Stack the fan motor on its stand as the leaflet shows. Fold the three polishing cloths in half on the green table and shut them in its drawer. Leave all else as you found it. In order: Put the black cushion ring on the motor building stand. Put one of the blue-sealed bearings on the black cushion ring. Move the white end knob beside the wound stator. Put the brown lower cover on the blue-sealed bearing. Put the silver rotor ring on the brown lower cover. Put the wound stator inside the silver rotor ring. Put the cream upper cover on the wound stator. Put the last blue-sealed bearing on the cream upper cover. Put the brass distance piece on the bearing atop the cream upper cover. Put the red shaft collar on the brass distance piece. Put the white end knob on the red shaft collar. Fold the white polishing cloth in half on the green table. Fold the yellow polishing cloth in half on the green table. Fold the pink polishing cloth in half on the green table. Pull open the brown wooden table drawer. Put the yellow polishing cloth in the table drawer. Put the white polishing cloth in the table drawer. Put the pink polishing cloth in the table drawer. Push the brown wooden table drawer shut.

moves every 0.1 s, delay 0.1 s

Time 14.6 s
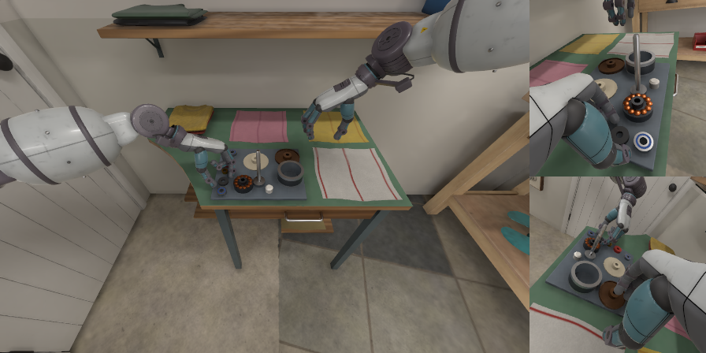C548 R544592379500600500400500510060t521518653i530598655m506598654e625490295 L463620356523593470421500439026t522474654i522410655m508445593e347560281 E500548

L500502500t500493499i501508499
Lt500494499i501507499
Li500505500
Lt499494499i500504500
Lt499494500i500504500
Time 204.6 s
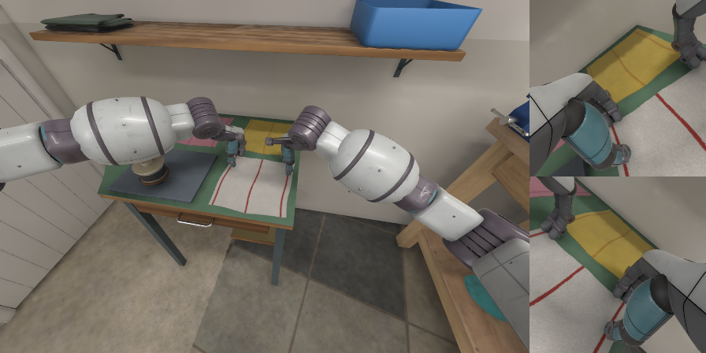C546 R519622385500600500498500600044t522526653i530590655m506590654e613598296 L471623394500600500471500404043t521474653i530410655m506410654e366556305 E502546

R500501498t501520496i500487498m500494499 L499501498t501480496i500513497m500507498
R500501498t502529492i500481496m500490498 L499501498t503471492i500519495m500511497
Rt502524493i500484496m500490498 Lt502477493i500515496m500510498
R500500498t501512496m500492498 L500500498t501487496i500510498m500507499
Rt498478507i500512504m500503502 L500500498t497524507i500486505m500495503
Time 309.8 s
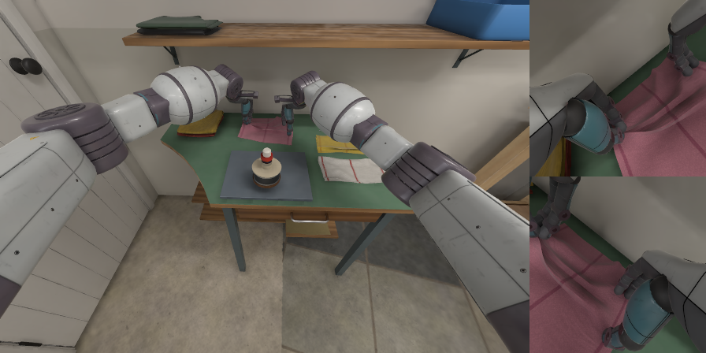C546 R524622451500600500489500599065t522515653i530598655m506601654e580575322 L477619454500600504480504402000t521445651i530434654m506432653e410557329 E502546

Ri500504500m500505501
Rt500496500i500504500m500506501
Rt500499500m500506500
Ri500503500m500507500
Rm500506500
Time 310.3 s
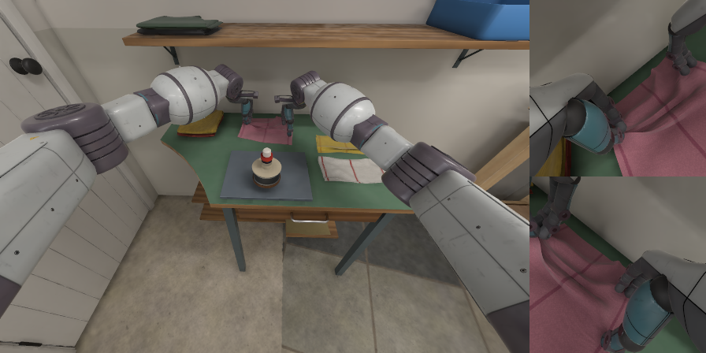C546 R524622451500600500489500599074t522510653i530603655m506605654e580575322 L477619454500600504480504402000t521445651i530434654m506432653e410557329 E502546

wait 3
Rm500502501
Rt500502500i500499500
Rm500497500
Rt500504500i500498500m500499500
R500502500t500507500i500496500m500498500
Rt500508500i500495500m500497500
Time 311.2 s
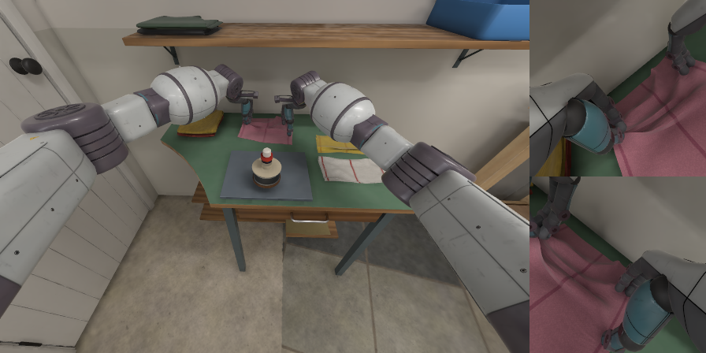C546 R524622451500600501489499599073t522512653i530604655m506608654e580575322 L477619454500600504480504402000t521445651i530434654m506432653e410557329 E502546

Rt500507500i500495500m500496500
Rt500506500i500496500m500495500
Rt500505500i500497500m500495500
Rt500505500i500497500m500495500
Ri500497500m500495500
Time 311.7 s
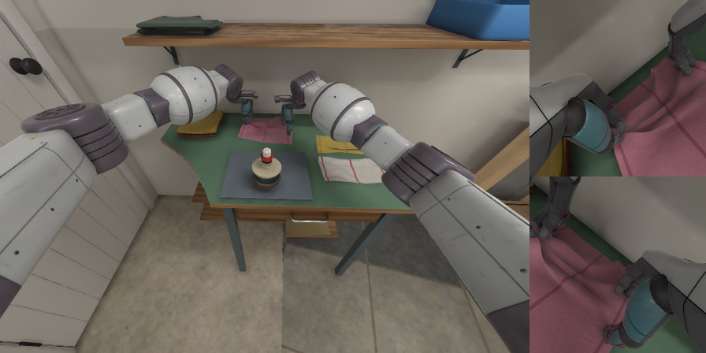C546 R524622451500600500489499599061t522520653i530598655m506606654e580575322 L477619454500600504480504402000t521445651i530434654m506432653e410557329 E502546

R500502501m500495500
Rt500504500i500498500m500495500
Rt500503500
hold
Rt500501500m500497500
Rt500498500i500501500m500499500
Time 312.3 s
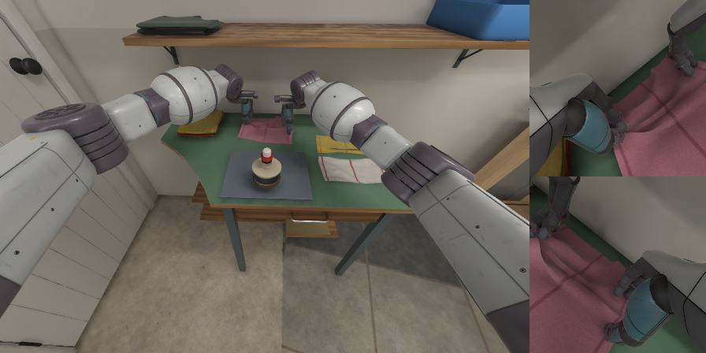C546 R524622451500600500489500599054t522523653i530594655m506600655e580575322 L477619454500600504480504402000t521445651i530434654m506432653e410557329 E502546

Rm500496500
Rt500499500m500495500
Ri500499500m500495500
Rm500495500
Rt500503500i500498500m500499500
Rt500507499i500496499m500498499
Rt500508499i500496499
Ri500496500m500497500
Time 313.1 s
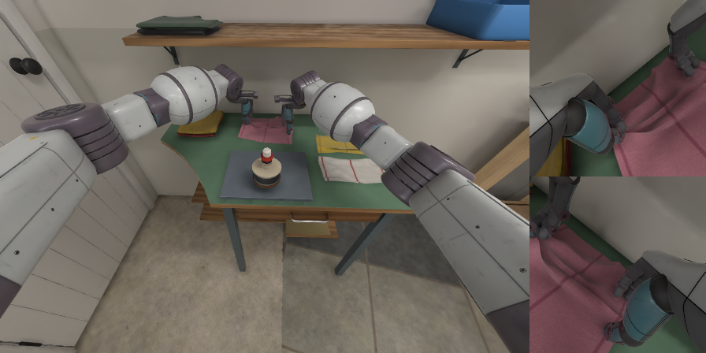C546 R524622451500600500489500599048t522525653i530591654m506596654e580575322 L477619454500600504480504402000t521445651i530434654m506432653e410557329 E502546

Rt500506499m500498500
Ri500498500m500498500
Rt500504500i500497500m500497500
Rt500503500
Rt500503500i500497500m500497500
Rt500504500i500497500m500497500
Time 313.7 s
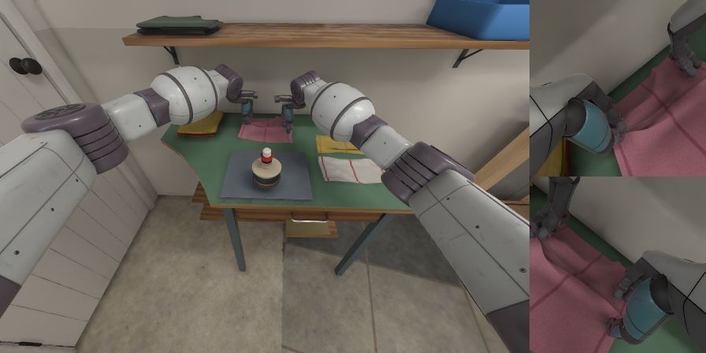C546 R524622451500600500489500599038t522532653i529587654m506593654e580575322 L477619454500600504480504402000t521445651i530434654m506432653e410557329 E502546

Rm500497500
Rt500504499i500496499m500497499
Ri500495499m500497499
Rt500503499m500497500
Rt500502500
hold
